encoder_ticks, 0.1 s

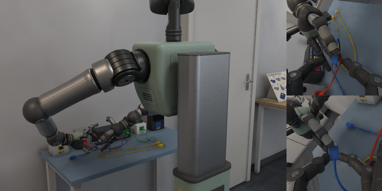R joints 36 24 -57 82 -44 6 162, 520 103 872, 8 89 -44, 70 -36 -61, 12, tips 0 -16 143, 23 87 141, 0 14 145, -23 78 145. L joints 50 52 -85 81 -22 43 62, 525 132 874, 8 -94 -34, -46 26 -85, 34, tips 0 26 145, 23 -93 137, 0 -25 146, -23 -95 136. Torso joints 799. Base. Camera -818 795 1423, 79 -58 -20, -59 -80 -1
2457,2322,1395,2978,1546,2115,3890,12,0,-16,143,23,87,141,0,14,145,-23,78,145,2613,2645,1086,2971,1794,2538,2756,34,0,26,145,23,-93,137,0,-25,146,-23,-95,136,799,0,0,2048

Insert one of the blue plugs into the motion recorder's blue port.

2457,2322,1396,2978,1546,2115,3891,0,0,20,121,23,88,141,0,-35,105,-23,78,145,2613,2645,1086,2971,1794,2538,2756,36,0,28,144,23,-102,130,0,-25,146,-23,-102,130,799,0,0,2048
